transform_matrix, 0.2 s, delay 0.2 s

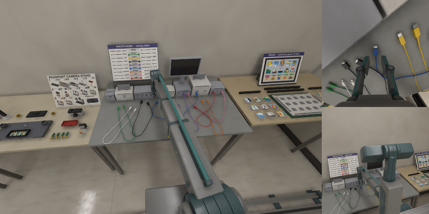R 834 124 927, 3 -2 -100, -56 -83 0, 31. Base. Camera 34 162 1659, 68 -7 -73, -10 -100 0
matrix: 0.828 -0.560 0.029 0.834 -0.560 -0.828 -0.019 0.124 0.035 0.000 -0.999 0.927; gripper: 0.031
base: 0.000 0.000 0.000

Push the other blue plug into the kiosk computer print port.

matrix: 0.827 -0.561 0.030 0.832 -0.561 -0.828 -0.017 0.124 0.034 -0.002 -0.999 0.913
